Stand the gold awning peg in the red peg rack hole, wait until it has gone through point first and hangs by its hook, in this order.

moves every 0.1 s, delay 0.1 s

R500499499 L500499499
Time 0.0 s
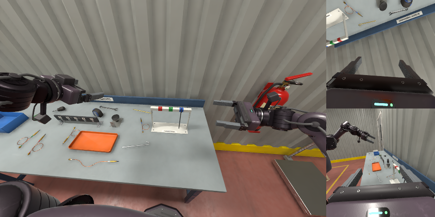C543 R553577329403507524524501597110e624587235 L426561346513550586410469531110e376548228

B500501496
B498504487
R500500498 B496509473
B495513460
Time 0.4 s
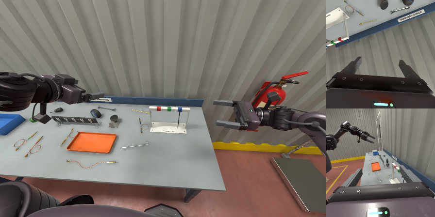C543 R553577329403507524524501597110e623587235 L426561346513550586410469531110e376548227

B494517449
B493520440
L499500499 B493523433
B492524428
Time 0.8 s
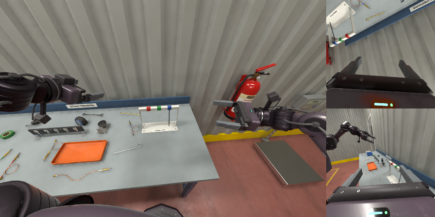C543 R553577329403507524524501597110e624587236 L426561346513550586410469531110e376548228

B492525426
B492524427
B492523430
B493521435
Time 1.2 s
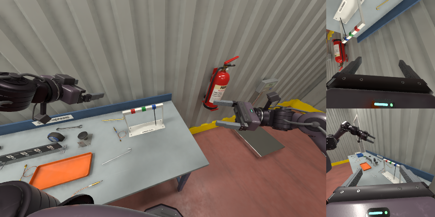C543 R553577329403507524524501597110e624587235 L426561346513550586410469531110e376548228

B494519442
B494516452
B495512464
B497507477
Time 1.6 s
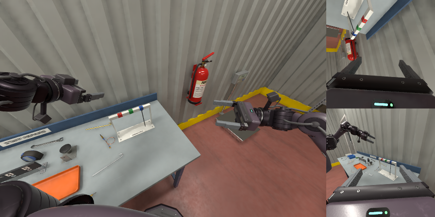C543 R553577329403507524524501597110e624587235 L426561346513550586410469531110e377548228

B499503490
hold
hold
hold
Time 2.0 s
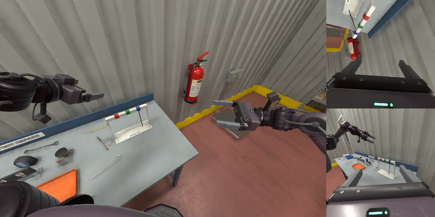C543 R553577329403507524524501597110e624587235 L426561346513550586410469531110e376548228

hold
hold
L497503500498498497460
L495508502496496494460
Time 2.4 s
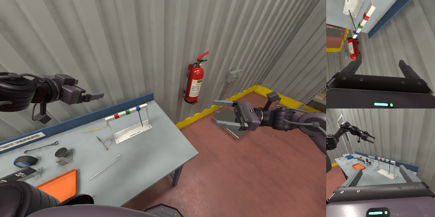C543 R553577329403507524524501597110e624587235 L426561346512550585409471530110e376547228

L492513503494494492460
L489517504492493490500
L487519505491492488460
L485521506491490488460
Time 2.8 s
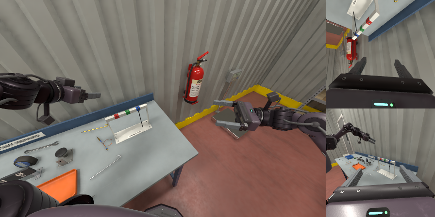C543 R553577329403507524524501597110e624587235 L421569348512558581403488523070e376546230

L484522506491489488470
L485522507491489488500
L485523507491489488500
L485524506491488489500
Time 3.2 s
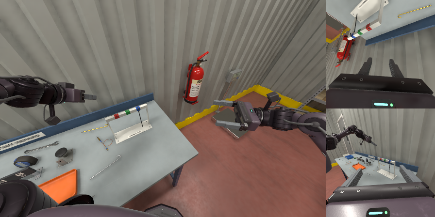C543 R553577329403507524524501597110e624587235 L414579352511566574401509507040e375545234

L484524506491488490500
L484524507491488490500
L484524507491487490500
L484524506491487490500
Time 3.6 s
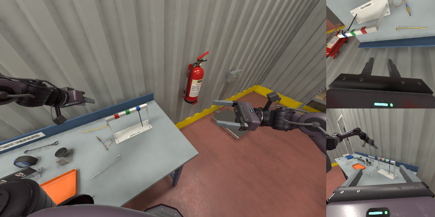C543 R553577329403507524524501597110e624587235 L407590355509575566404525486040e374545240

L484524506491487490500e498507518
L484524506491486491500
L485523507491486492500
L485524506491486492500
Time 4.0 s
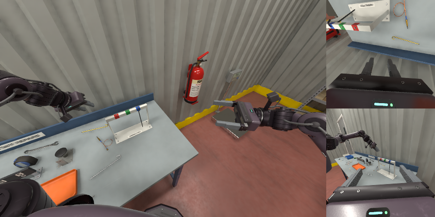C543 R553577329403507524524501597110e624587235 L400601359508582557414534463040e374547248

L485524506492486492500
L485524506492485493500
L485523506492485493500
L486523505491485493500
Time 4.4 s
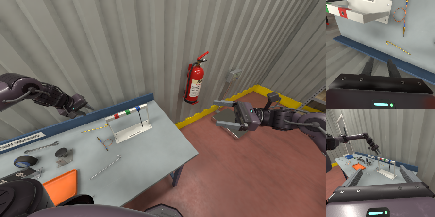C543 R553577329403507524524501597110e624587235 L393612362507588547429538440040e374549256

L486523505491484494500
L487522505492484495500
L487521504492484495500
L488521504492484495500
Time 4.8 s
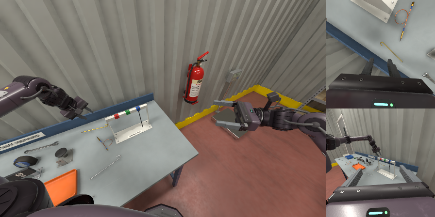C543 R553577329403507524524501597110e624587235 L387622364505593537450534421040e376553265

L489520504492484496500
L490519503492484497500
L490519503492484497500
L491518502492483497500
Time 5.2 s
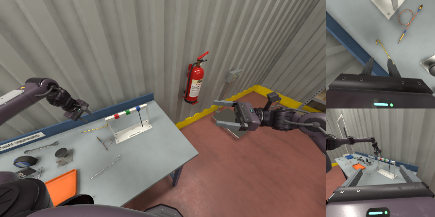C543 R553577329403507524524501597110e624587235 L382632367504596526473526407040e379557275

L492517502492483497500
L492516502493483498500
L493515501493483499500
L495514500492483499500
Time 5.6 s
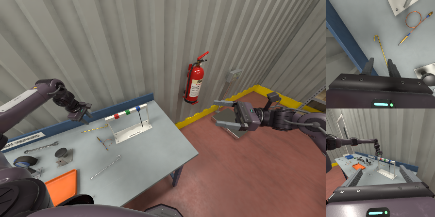C543 R553577329403507524524501597110e624587235 L378640368502599515499515401040e384562284

L496513499492483500500
L497512499493484500500
L498509499494486500500
L499507497495487501500
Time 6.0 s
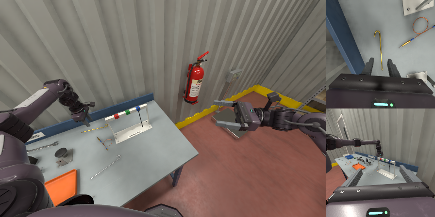C543 R553577329403507524524501597110e624587234 L376645368501600504523504403040e391565294

L500504497496491501500
L500502498497494501500
hold
hold
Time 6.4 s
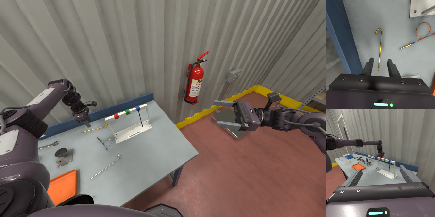C543 R553577329403507524524501597110e624587234 L376647368500600500533500406040e395566298

hold
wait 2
L502498497
L502498496e499496500
hold
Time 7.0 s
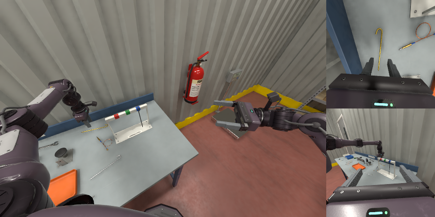C543 R553577329403507524524501597110e624587234 L376647367500600500533500406040e394565297

L502498498
hold
hold
L501505499
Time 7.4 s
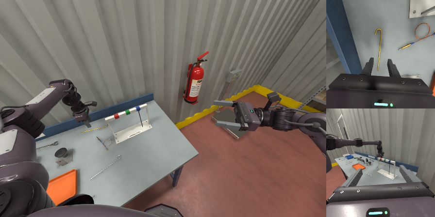C543 R553577329403507524524501597110e624587234 L376647367500600500533500406040e394564297

L501513500
L502523500
L502529500
L501526500
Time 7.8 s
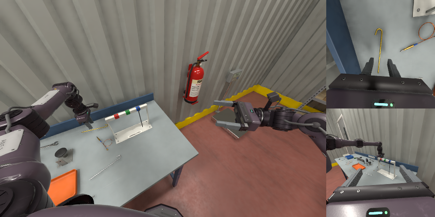C543 R553577329403507524524501597110e624587234 L377655368500600500533500406040e398568300

L501519499
L501513498
L501508498
L501503498
